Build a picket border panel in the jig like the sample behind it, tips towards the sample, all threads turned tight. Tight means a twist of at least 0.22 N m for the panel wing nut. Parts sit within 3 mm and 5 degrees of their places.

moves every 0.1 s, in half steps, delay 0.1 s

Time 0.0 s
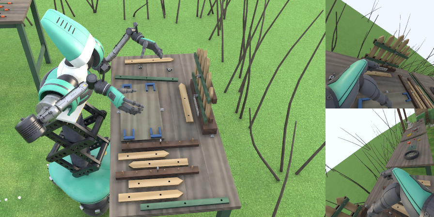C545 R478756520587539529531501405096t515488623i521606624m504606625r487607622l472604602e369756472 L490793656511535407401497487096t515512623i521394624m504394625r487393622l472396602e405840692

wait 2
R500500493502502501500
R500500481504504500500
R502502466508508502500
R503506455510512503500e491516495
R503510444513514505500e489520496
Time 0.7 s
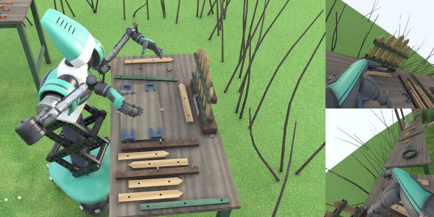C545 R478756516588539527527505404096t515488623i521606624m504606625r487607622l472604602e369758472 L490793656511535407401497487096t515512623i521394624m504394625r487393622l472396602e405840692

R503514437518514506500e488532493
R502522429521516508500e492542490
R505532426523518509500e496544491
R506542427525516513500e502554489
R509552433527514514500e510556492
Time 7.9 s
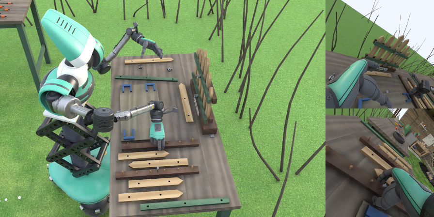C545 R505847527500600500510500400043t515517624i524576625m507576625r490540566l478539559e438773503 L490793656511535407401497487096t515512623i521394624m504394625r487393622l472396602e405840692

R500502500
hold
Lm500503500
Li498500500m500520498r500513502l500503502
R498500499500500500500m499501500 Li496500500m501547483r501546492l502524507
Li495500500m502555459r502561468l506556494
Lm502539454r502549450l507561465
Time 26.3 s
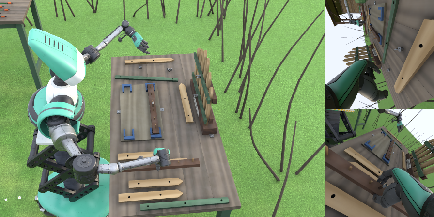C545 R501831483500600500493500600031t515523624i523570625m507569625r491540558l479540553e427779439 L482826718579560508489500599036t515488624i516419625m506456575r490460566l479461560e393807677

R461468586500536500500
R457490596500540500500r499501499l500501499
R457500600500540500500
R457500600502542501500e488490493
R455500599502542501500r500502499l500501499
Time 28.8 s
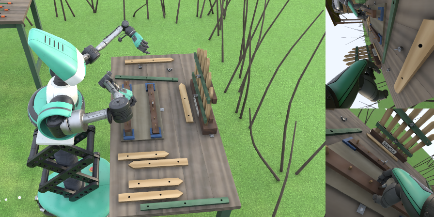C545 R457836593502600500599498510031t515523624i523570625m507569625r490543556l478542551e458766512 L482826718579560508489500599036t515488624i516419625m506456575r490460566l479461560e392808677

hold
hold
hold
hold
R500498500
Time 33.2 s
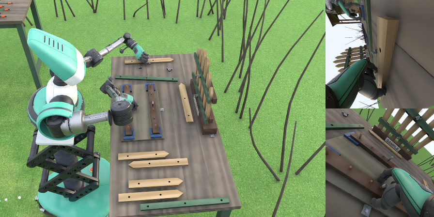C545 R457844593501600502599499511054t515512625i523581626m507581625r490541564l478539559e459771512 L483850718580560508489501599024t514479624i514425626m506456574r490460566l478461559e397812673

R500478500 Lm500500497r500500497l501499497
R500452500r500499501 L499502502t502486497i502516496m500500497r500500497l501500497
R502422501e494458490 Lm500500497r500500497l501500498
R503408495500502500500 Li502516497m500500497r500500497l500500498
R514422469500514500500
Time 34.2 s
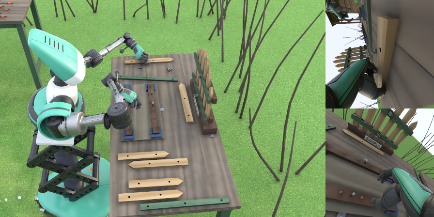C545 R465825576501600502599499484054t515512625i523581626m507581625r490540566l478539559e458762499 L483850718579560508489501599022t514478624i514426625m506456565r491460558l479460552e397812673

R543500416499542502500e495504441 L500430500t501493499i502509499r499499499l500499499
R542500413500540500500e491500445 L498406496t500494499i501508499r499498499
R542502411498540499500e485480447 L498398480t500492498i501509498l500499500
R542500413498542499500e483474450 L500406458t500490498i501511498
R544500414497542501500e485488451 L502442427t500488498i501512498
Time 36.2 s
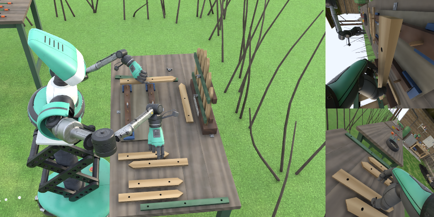C545 R504825497500600500509500400054t515512625i523581626m507581625r490540566l478539559e446762461 L483825634579561509489500599023t514479624i515427626m506455563r490457556l478458551e373835660

L500500386e525516482
L500504391e529518478
L500518409e520520475
L500534433
L499548462
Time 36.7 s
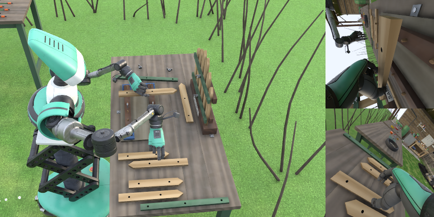C545 R505825497501600500509500400054t515512625i523581626m507581625r490540566l478539559e446763461 L484828608579560508490500599023t514479624i515427626m506455563r490457556l478458551e379838656

L499546486
L498532499
hold
hold
hold
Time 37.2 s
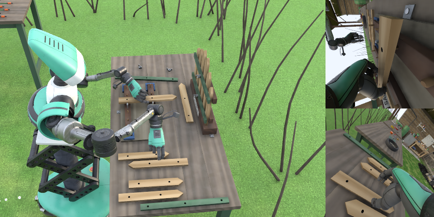C545 R505825497501600500509500400054t515512625i523581626m507581625r490540566l478539559e446763461 L483835605579560508490501600023t514479624i515427626m506455563r490457556l478458551e376840653

hold
Ll501500502
hold
hold
Ll501501502
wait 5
R500524500t500501500e502502501 L501504498
R500550500t500506500i500497500m499497500r500500499 L502510497499500502500
R498572499t500502500i500498500m500498500r500501500 L501516498
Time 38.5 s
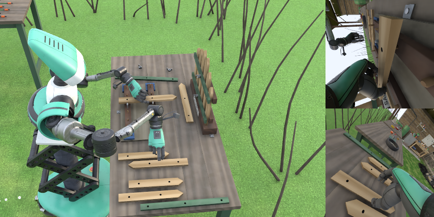C545 R505828497501600500509500400053t515513625i523581626m507581625r490540566l478539559e446763461 L484836605579560507490501600023t514479624i515427626m506455563r490457556l479459553e376840653

R500578500t500503500m500498500 L500518500
R499574502t500508499i500495499m500495499r500500499l501500499 L500520500
R499562502t500501500i500499500m500499500r500500501l501500500 L500518500
R499546502t500498500e506514506 L500512500
R500534500t500496500r500500501e504508505 L500506500
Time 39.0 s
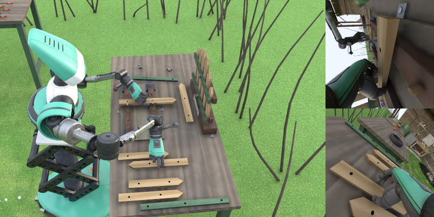C545 R504846497501600500509499400043t515519624i523577625m506577625r490540566l479539559e449770462 L484841605579561507490501600023t514479624i515427626m506455563r490457556l479459553e374841652

R498518499e504506505
R498508499502500501500e500500500 L500502500
Rt500499500
hold
hold
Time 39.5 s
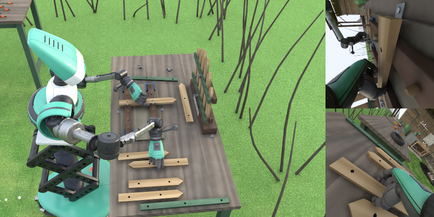C545 R504849497501600500509500400047t515516624i523578626m507578625r490540566l479539559e449771463 L484841605579561507490501600023t514478624i515427626m506455563r490457556l479459553e373841652

Rt500503500i500497500m500497500 Lt501489498i501511498l500501501
Rt500505500i500495500m500495500 Lt500496500i500504500
Ri500495500 Lt500501500i500499500l500499500
Rt500504500i500494500m500495500 Lt500501500l500499499
Rt500499500i500494500m499500500 Lt501502500i501498500
Ri500494500 Lt501502500i501498500l501500500
Rt500504499i500498499m500498499r500500499 Lt500506500i500495500m500500502r500501502l501500501
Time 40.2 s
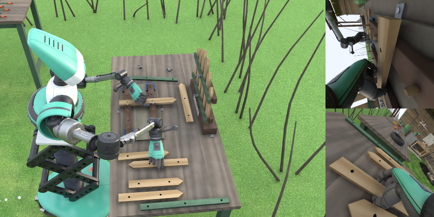C545 R504849496501600500509500400040t515519625i524574626m506573625r490540566l479539559e449771463 L484841605579561507490501600026t514481625i515425626m506455563r490457556l478459553e373841652

Rt500512498i499496499m500495499r500500497l500500498 Lt501505500m500501505l501502503
Rt501517497i499494498m500493498 Lm500502507r500502506
Ri499493498r500500497l500500497 Lm500501507r500501503l501502503
R499498502i499492498m500492498r500500497 L500496500m500500505r500503504l501501502
R500478500l501501498 L500478500m500499504r500502504
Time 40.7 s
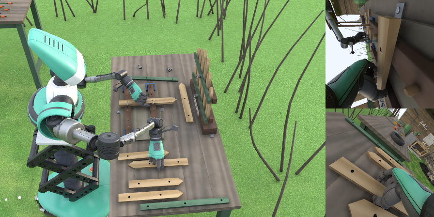C545 R504849497501600500509500400037t515521624i524573625m506573625r490540563l479539557e449771463 L484841605579561507490501600033t515486625i515420626m506457570r490459561l479461556e373841652

R500454500r500500497l501501498 L500454500l500500501e521498503
R500420500 L499426502e539494509
R498402503500498500500i500493499m500493498r500500497l500500498 L496412507r500499502l500499501e546488516
R494404518500486500500 L485418537503496499500e523480528
R492424537498472499500r499501497l500500498 L474438571507490500500l500499501e491476532
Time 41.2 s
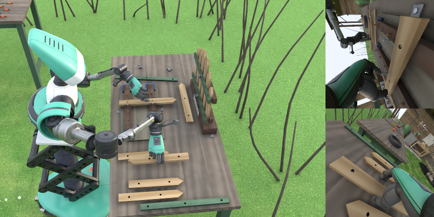C545 R504836497500600501509501400037t515520624i524573625m506573625r491540560l479540554e447766461 L484829605579561507490501600033t515486625i515420626m506456574r490461565l479462558e380840654

R487454553498462499500 L467452594510486499500e470476531
R487478557500458500500 L467456599510486499500e469478525
R487496557500458500500r500501499l500501499 L468456597511486502500e473482521
R488500556500458500500 L467456594511486502500
R487500557500458500500 L467456594512486500500
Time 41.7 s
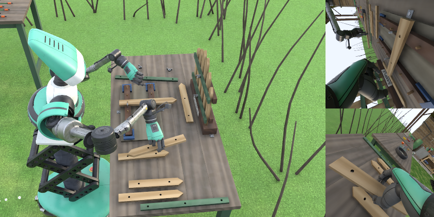C545 R502825509501600500538500408037t515520624i524573625m506573625r490541557l479541552e446760462 L476815627578560519481494598034t515486625i515420626m506456574r490460566l478461559e375834661

R485500556502458501500r500502499 L467458594511486502500
R487498557502458501500 L469460587509488501500
R487500557500458500500 L473466577509490501500
R487500557500458500500e503488511 L479474562506492501500
R485500556500458500500 L483478548506492501500
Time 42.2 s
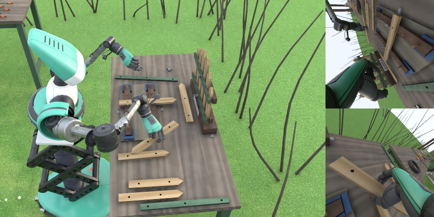C545 R499825523500600500569500428037t515520624i524573625m506573625r490543556l478541551e448760465 L469805649575558532471486595034t515486625i515420626m506456574r490460566l478461559e371831664

R488498556500458500500 L490486529
R488498556502458501500
R487500557502458501500
R487500557502458501500
R487498557500458500500
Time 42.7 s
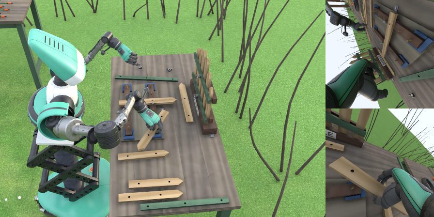C545 R496825537500600500590500457037t515520624i524573625m506573625r490543556l478541551e449758468 L467802656574557536468483593034t515486625i515420626m506456574r490460566l478461559e371830665

R487498557500458500500e505494515
R487498557501458498500e505494512
R487498557503458499500e505498515
R486498555502458501500e506502510
R488500556500458500500e507500516
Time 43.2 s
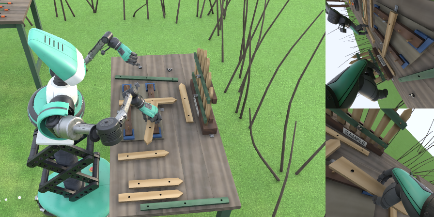C545 R493825552500600500600500492037t515520624i524573625m506573625r490543556l478541551e450758472 L467802656574557536468483593034t515486625i515420626m506456574r490460566l478461559e371829665

R487496557500460500500
R487500557500460500500t502514497i499493499
R487500557502458501500
R488500556502458501500
R485498556502458501500
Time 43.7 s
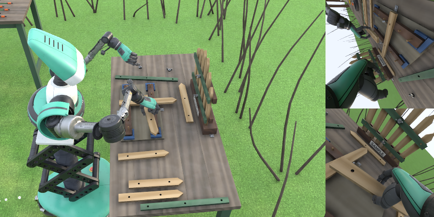C545 R490825566500600499596501528037t516520624i524573625m506573625r490543556l478541551e453759477 L467802656574557536468483593034t515486625i515420626m506456574r490460566l478461559e371829665

R487498557500458500500
R487498557500458500500e510504527
R487498557502458501500e508502526
R487498557503458499500
R487498557503458499500
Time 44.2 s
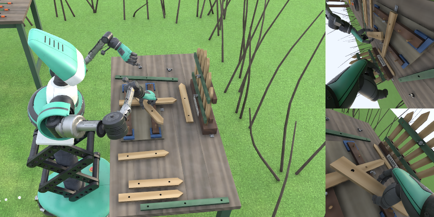C545 R487825581499600499580501560037t516520624i524573625m506573625r490543556l478541551e455760483 L467802656574557536468483593034t515486625i515420626m506456574r490460566l478461559e371829665

R485500556500458500500
R485498556500458500500
R487498557500458500500
R488498556502458501500 L500500500
R487498557502458501500e508522545
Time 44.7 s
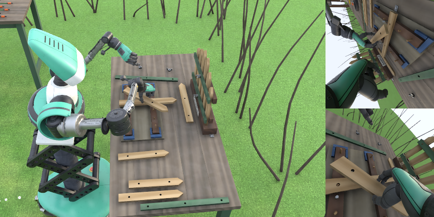C545 R484825595500600499553501585037t516520624i524573625m506573625r490543556l478541551e458764492 L467802656574557536468483593034t515486625i515420626m506456574r490460566l478461559e371829665

R487498557501458498500e506522548
R487496557501458498500e504522551
R487498557500458500500
R488500556500458500500
R486504555501458498500
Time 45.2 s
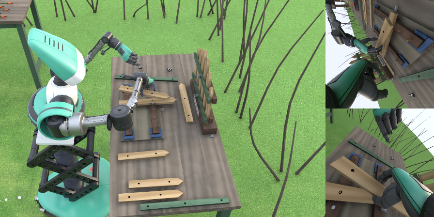C545 R481825610500600499520501598037t516520624i524573625m506573625r490543556l478541551e459770504 L467802656574557536468483593034t515486625i515420626m506456574r490460566l478461559e371829665

R488512551503462499500
R489526542502468501500
R494540526500480500500
R498546511
R500532500501498498500t500514498m499492498
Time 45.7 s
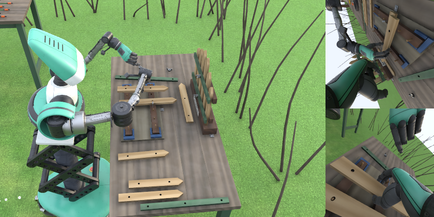C545 R478830621500600499490501600037t516520624i524573625m506573625r490543556l478541551e458780518 L467802656574557536468483593034t515486625i515420626m506456574r490460566l478461559e371829665

R501514498
hold
hold
hold
Rt500515497m500493498l501499502
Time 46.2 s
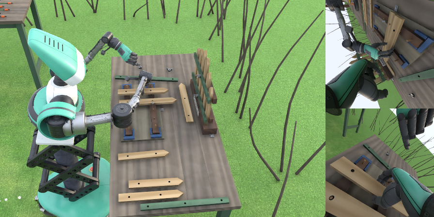C545 R478834621501600499489501599037t516520625i524573625m506572625r490543556l478541551e458782518 L467802656574557536468483593034t515486625i515420626m506456574r490460566l478461559e371829665

hold
hold
Rl501499502
hold
hold
hold
R498498499
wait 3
R505506503
R509514505
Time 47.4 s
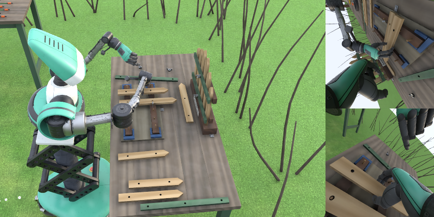C545 R478834621501600499489501599037t516520625i524573625m506572625r490543556l479540554e458782518 L467802656574557536468483593034t515486625i515420626m506456574r490460566l478461559e371829665

R507520504501500498500e499504506
R502520501
R501518498
R498518499
R500512500
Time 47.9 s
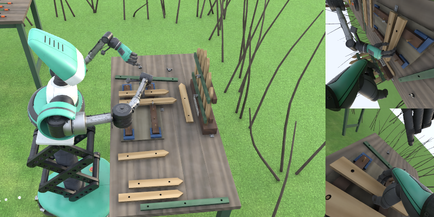C545 R479839622502600499489501599037t515520625i524573625m506572625r490543556l479540554e458784519 L467802656574557536468483593034t515486625i515420626m506456574r490460566l478461559e371829665

R500506500
R500502500
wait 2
Rt500508499i500497500m500496499l500499501 Lt500502500i500499500
Rt501500500i500499500m500499500l500500501
Rt500499500i500501500m500501500l500501500 Lt500501500
Rt500498500i500502500m500502500l500501499
Rt500498500i500503500m500503500
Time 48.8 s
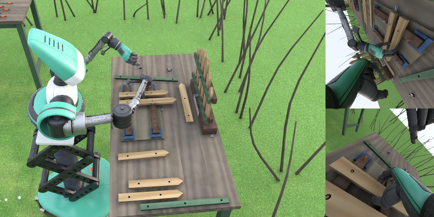C545 R480841622502600499489501599040t516518625i524573625m506573625r490543556l479539555e458785519 L467802656574557536468483593035t515488625i515419626m506456574r490460566l478461559e371829665

Rt500498500i500503500m500503500
Rt500494500i500506500m500506500r500500503l500500502
Rr500498506
Rm500504500r500498504
Rt500499500r500498505l500500502
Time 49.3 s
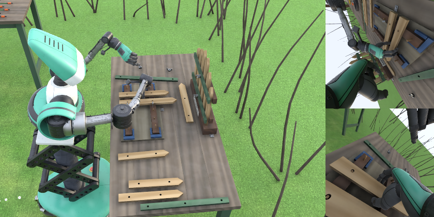C545 R480841622502600499489501599051t515513625i524580626m506580625r490543558l478540555e458785519 L467802656574557536468483593035t515488625i515419626m506456574r490460566l478461559e371829665

R500488500i500501500r500500503
R500466500r500501503
R500438496r500500502l501500502
R500416488501500498500
R504424463501500491500e509452457
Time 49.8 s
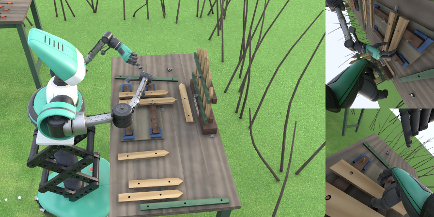C545 R480835622502600500490501599054t515512625i524581625m506581625r490542564l478540558e458782519 L467802656574557536468483593035t515488625i515419626m506456574r490460566l478461559e371829665

R508456423501500479500r500499501l500499501e513454412
R512488391503500472500e511466376 L501502482
R510500378504500470500r500499501e501476366 L505510452497504501500
R510502378504500470500e489480370 L514520422496506500500
R512502379504502470500e477482375 L524526405493508500500
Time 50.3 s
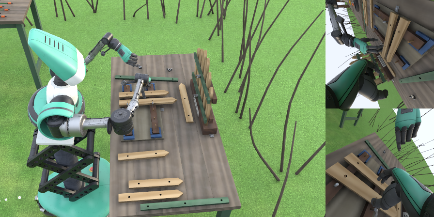C545 R482825603519598502490500599054t515512625i524581625m506581625r490540565l478539560e460773497 L467803652574558535469484594035t515488625i515419626m506456574r490460566l478461559e371830665

R511504381502502469500e467492376 L536530396493508500500
R512504382502500469500e457496381 L543530393493510500500e536494503
R512504382501500470500e447504385 L544528391492510498500e547498500
R512502382503500472500e436508388 L539526388492510498500e554502495
R512504382501502470500e426518391 L531528386494508499500e558508488
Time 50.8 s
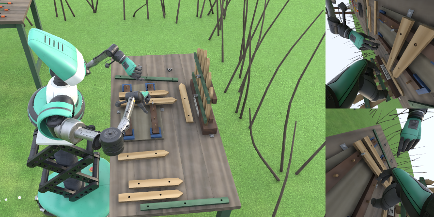C545 R486825573545589505490500600054t515512625i524581625m506581625r490540566l478539560e451771466 L476810626576560526475489596035t515488625i515419626m506456574r490460566l478461559e378829665

R514502383502500469500e414520395 L523524383494508499500e562516474
R512504382502500469500e402524402 L515524381493510500500e559524460
R512504382504502470500 L506524380493510500500e555530451
R513502389503502472500 L496524381493508500500e546532446
R514504399502502473500 L488526383493508500500e536534443
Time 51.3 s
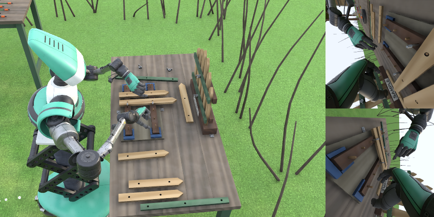C545 R489825543567574506491500600054t515512625i524581625m506581625r490540566l478539560e428776440 L481817597577561518482494598035t515488625i515419626m506456574r490460566l478461559e393833658

R511502416502500478500 L478526392493508500500e526532445
R508502432501500482500 L470524405493508500500e513530452
R506500455500500488500 L470522422495508501500e506526459
R503500479 L481516435496506500500
L493512456497504501500
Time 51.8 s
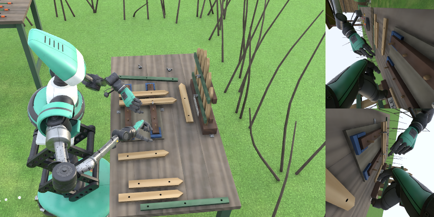C545 R492825523579561507491500600054t515512625i524581625m506581625r490540566l478539560e407781430 L475823571578562510488499599035t515488625i515419626m506456574r490460566l478461559e399841645

L499506478
hold
R500498500
hold
hold
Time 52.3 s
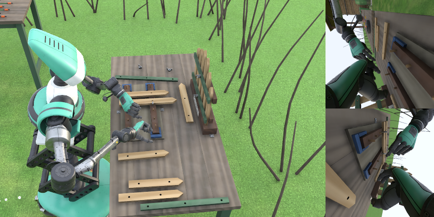C545 R492825522579561507491500600054t515512625i524581625m506581625r490540566l478539560e407781430 L474825565578562508490500599035t515488625i515419626m506456574r490460566l478461559e400842642

hold
B500497500
B500490500
B500479500
B500467500
R501502491503500499500 B500457500
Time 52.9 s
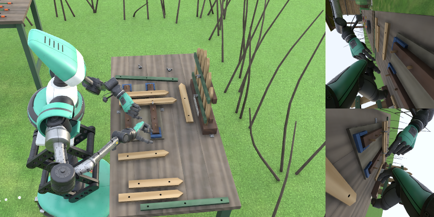C545 R492825520579561506491501600054t515512625i524581625m506581625r490540566l478539560e407781426 L474825563578562508490501599035t515488625i515419626m506456574r490460566l478461559e400842638

B500449500
B500444500
B500442500
B500443500
B500446499
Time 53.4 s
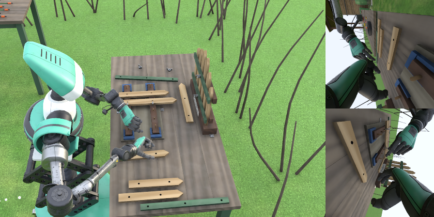C545 R495825494580560507491500600054t515512625i524581625m506581625r490540566l478539560e409781401 L477825537578562508490500599035t515488625i515419626m506456574r490460566l478461559e403842613

B500451499
B500458500
B500467500
B500479500
B500491500
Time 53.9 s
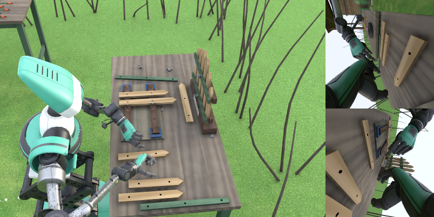C545 R497825470580560507491499600054t515512625i524581625m506581625r490540566l478539560e412781378 L480825513578562508490500599035t515488625i515419626m506456574r490460566l478461559e405842590

hold
L499500509498502499500
hold
hold
hold
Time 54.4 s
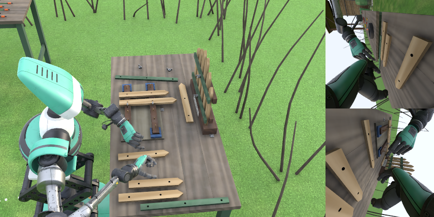C545 R497825469580560507491500600054t515512625i524581625m506581625r490540566l478539560e412781376 L480825512578562507491501600035t515488625i515419626m506456574r490460566l478461559e405842589

L499526497500498500500
L499552497
L499576497502496501500
L499580495
L498576496
